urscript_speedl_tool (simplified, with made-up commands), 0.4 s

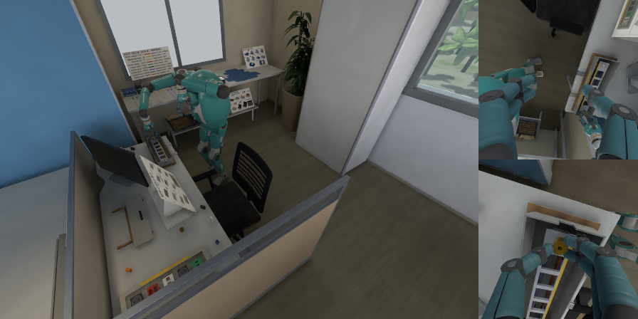R -790 995 1451, -1 100 1, 64 0 77, 13, tips 0 -15 145, 12 16 146, -12 15 146. L -405 696 1329, -1 100 -1, -75 -1 -67, 73, tips 0 46 145, 12 -44 147, -12 -44 147. Base. Camera 1815, -2 66 75, 100 3 0

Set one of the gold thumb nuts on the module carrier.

right: speedl(in_tool([-0.002, 0.001, 0.015, 0.00, 0.00, 0.00]), a=5)
right: rq_move(255)
right: set_thumb([0.000, 0.000, 0.000])
right: set_index([0.000, 0.000, 0.000])
right: set_middle([0.000, 0.000, 0.000])
left: speedl(in_tool([0.000, 0.000, 0.000, 0.00, 0.00, 0.00]), a=5)
left: rq_move(106)
left: set_thumb([0.000, 0.000, 0.000])
left: set_index([0.000, 0.000, 0.000])
left: set_middle([0.000, 0.000, 0.000])
set_base([0.000, 0.000, 0.000])
